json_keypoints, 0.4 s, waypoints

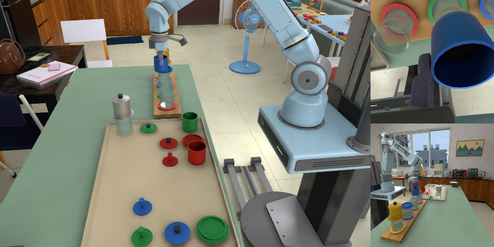R 561 -247 1003, 0 -1 -100, -1 -100 1, 57. Base. Camera 587 881 1428, -9 -84 -54, -99 11 0
{"arm": {"points": [561.0, -246.5, 1123.5, 561.9, -208.8, 1003.2, 560.8, -285.5, 1003.7]}, "base": [0.0, 0.0, 0.000]}

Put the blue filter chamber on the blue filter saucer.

{"arm": {"points": [547.5, -333.9, 1114.8, 548.5, -301.2, 994.6, 547.5, -368.2, 995.1]}}
